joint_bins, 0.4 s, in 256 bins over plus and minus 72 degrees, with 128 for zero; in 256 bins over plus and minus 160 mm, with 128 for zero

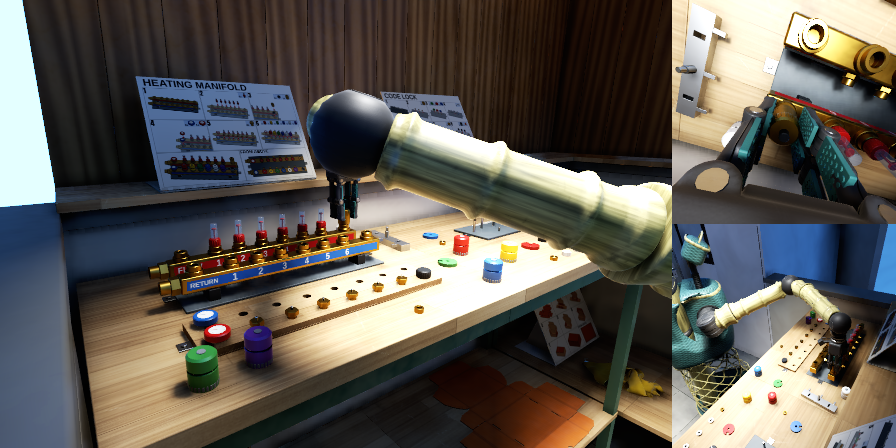R joints 108 0 -91 90 72 -91 139, 595 -740 994, 0 0 -100, 75 66 0, 29. Torso joints 494. Base. Camera 555 281 1218, 6 -97 -25, -100 -6 0

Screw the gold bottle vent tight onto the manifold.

128 128 128 128 128 128 129 112 128 128 128 128
